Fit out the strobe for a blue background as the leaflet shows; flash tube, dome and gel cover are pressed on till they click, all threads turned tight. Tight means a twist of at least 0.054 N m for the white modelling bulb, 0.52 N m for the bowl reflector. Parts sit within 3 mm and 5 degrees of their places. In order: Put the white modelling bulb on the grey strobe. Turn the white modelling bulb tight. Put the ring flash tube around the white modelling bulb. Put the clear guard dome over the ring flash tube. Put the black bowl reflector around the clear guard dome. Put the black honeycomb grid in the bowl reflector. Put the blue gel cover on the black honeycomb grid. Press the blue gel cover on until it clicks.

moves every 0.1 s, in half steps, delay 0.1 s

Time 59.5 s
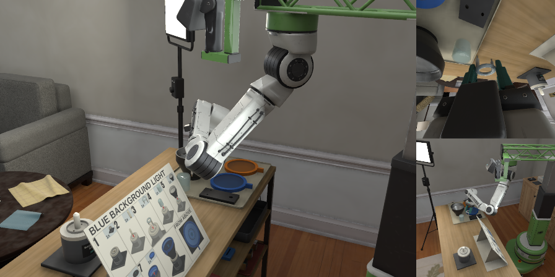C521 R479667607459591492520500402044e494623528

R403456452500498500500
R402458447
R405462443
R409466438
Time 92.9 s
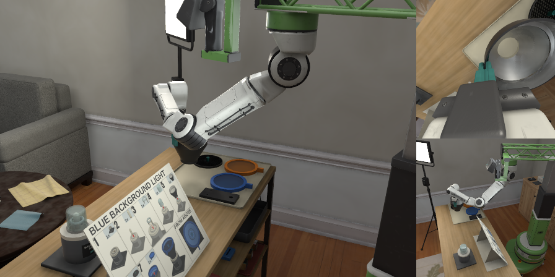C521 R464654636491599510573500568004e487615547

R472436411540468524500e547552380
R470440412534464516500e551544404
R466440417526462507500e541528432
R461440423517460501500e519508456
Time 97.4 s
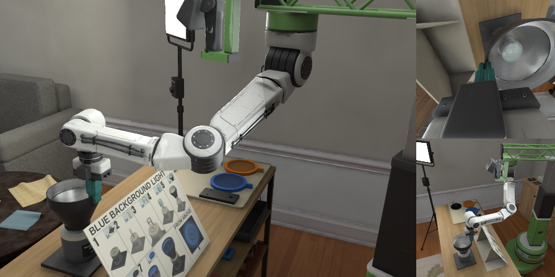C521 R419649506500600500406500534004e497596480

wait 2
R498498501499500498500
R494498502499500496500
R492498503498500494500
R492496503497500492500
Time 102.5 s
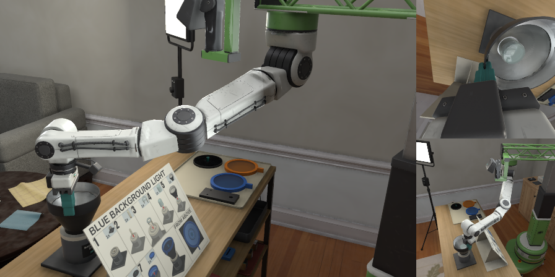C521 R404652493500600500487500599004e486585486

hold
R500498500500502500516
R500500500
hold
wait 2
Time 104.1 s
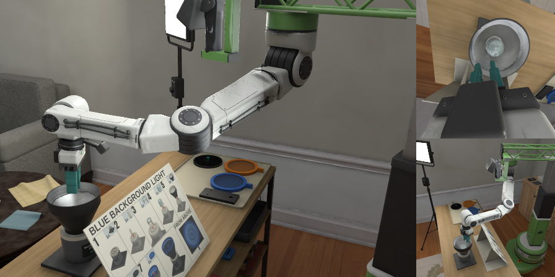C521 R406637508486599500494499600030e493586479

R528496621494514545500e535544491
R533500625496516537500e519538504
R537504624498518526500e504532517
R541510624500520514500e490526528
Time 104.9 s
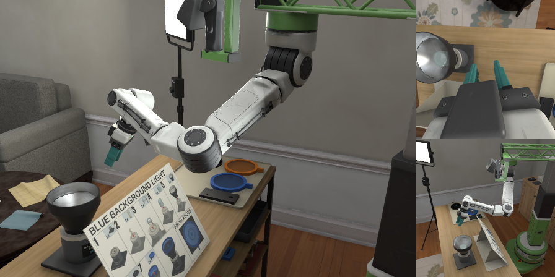C521 R421639556456589505516503599038e494598485

R551522620503520498500e473520557
R554524620503520498500e473520561
R554524618504520499500e477520563
R554526618504520499500e478520568
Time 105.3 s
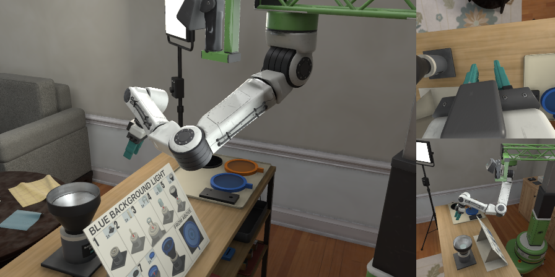C521 R431644581458590513531500595038e488602497

R557528618505520497500e480520571
R559530617503522498500e482520574
R559530614503520498500e486518577
R559532614503520498500e490518579
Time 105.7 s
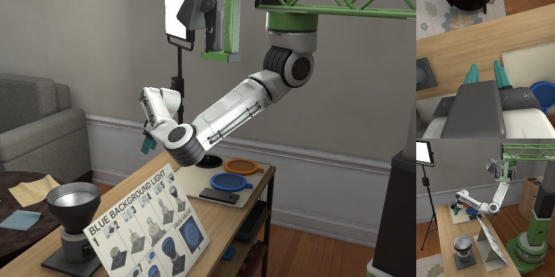C521 R443649606462590522544497590038e483606512

R558532613504520499500e494516581
R563534612504520499500e497516582
R563534612504520499500e500514584
R563536609503520498500e504512586
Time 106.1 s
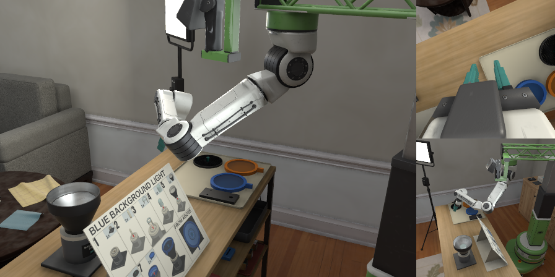C521 R457658633467590530558494581038e482610534

R565538608503520498500e508510588
R566540607503520501500e514508589
R565542605503520501500e518506592
R566544603499520503500e523500595
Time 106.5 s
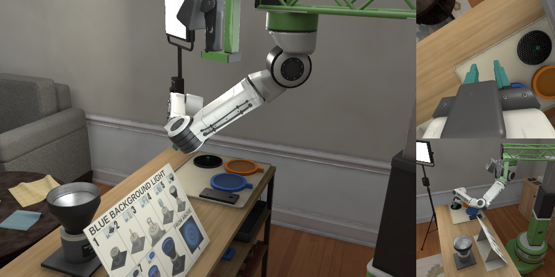C521 R471666655473589535569493572038e484611554

R565546601498518504500e527496602
R566546600496516508500e536492608
R565550598494514509500e546490613
R566552593494510506500e556488614
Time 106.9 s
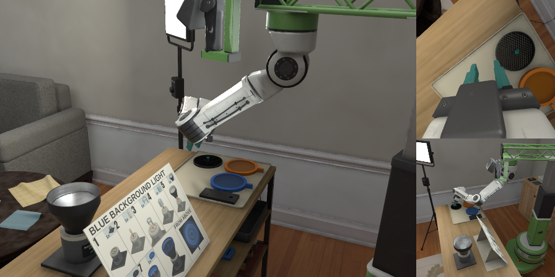C521 R484676676474590536578497563038e492610577

R563554588495508503500e566486607
R551550569e564490585
R537542548
R517526525
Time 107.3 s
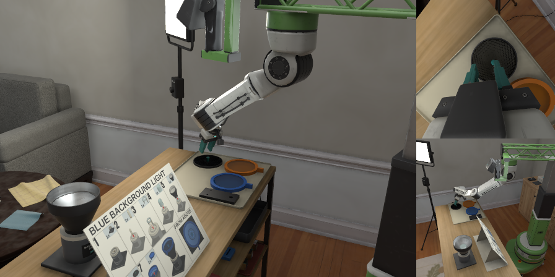C521 R496686692474590534581501559038e502608592

hold
hold
R499498498
R500500500500502500500
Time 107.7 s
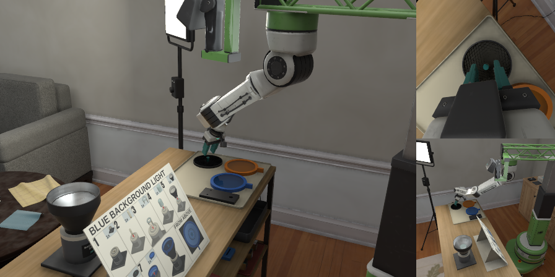C521 R498689695474590535581501559038e506607597

hold
hold
R497516502
R492534506502498499500
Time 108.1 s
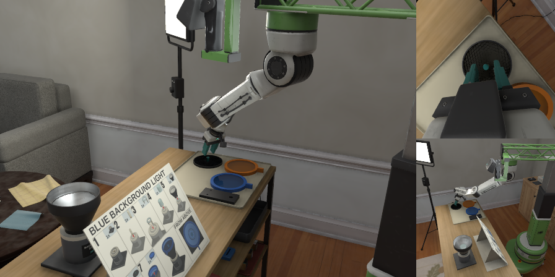C521 R498690695474590535581501558038e507608597

R493540507
R494530506500500500462
R497516502
hold
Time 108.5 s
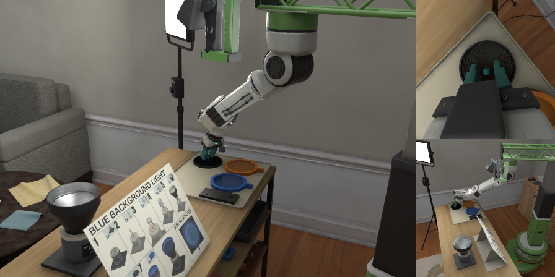C521 R496697696474590535581500559038e511608601

R502500499
hold
hold
hold
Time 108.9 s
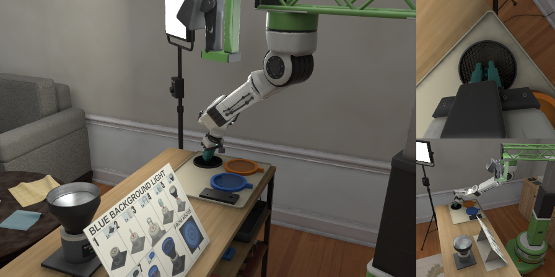C521 R496697696474590535581500559015e512608601

hold
R500498500
R500492500
R500482500
R500470500
R500462500
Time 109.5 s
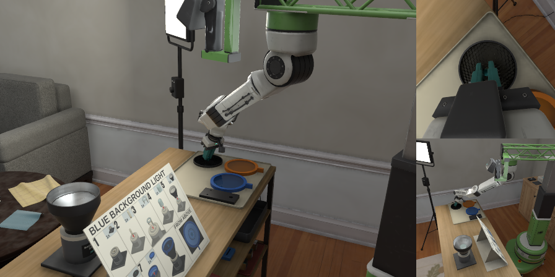C521 R496695696474590535581500559015e510608599

R500460500
R500464500
R500478500
hold
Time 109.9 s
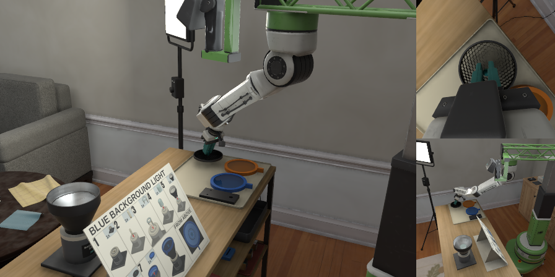C521 R496688696474590535581500559015e507607597

hold
R490474485e473496477
R480448463e447496453
R466436438500496500500
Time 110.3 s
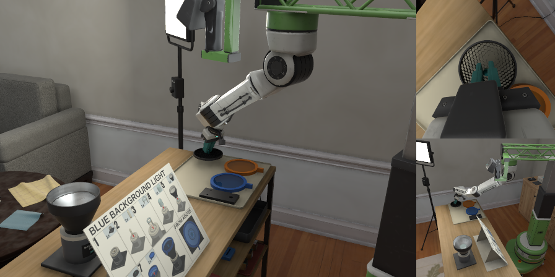C521 R495684694474590535581500559015e501606593

R460438421499494498500
R453442411499492498500
R451446408499492498500e446502408
R451452405497490499500e453498411
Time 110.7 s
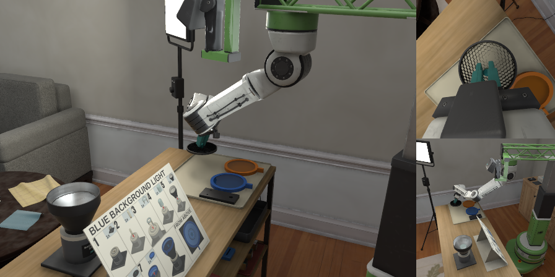C521 R488673680473590534579500562015e492608579

R449454405497488499500e461498413
R447456403497486499500e469498410
R447458403499486498500e473496410
R449460402499488498500e478496409
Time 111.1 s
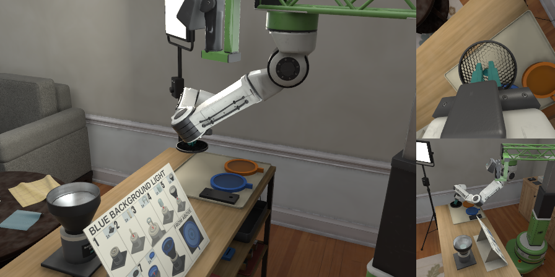C521 R476662658471590531573500569015e482607555

R448462400497488499500e483494410
R446462401497488499500e487492412
R446464401499488498500e492490412
R447468398499488498500e496490411
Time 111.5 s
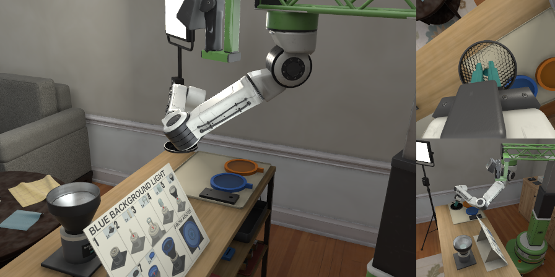C521 R465654638469591528567500574015e479606536

R447468398499486498500e502488412
R447468398498486501500e506486415
R448470400498488501500e510486417
R447472398500488500500e515486418
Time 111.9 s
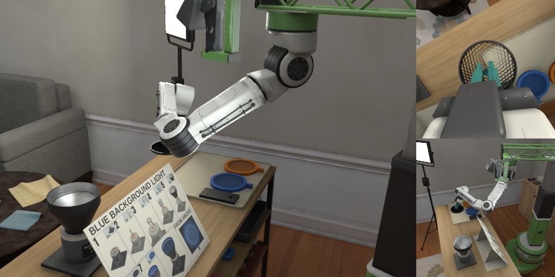C521 R454648617467591525560500580015e480604518

R445474400500488500500e517484421
R445474400500488500500e520482425
R448476400500488500500e523484430
R447476398500488500500e525484433
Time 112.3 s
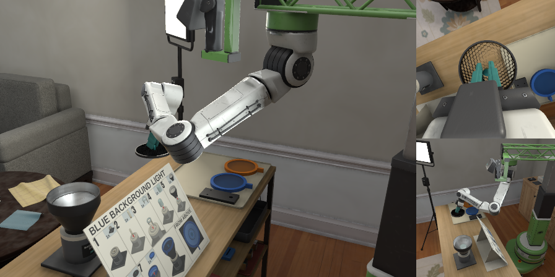C521 R443642596465591522553500585015e485600502

R447478398498488501500e527484439
R447480398498488501500e528482441
R447482398500486500500e528482445
R447482398500486500500e529484450
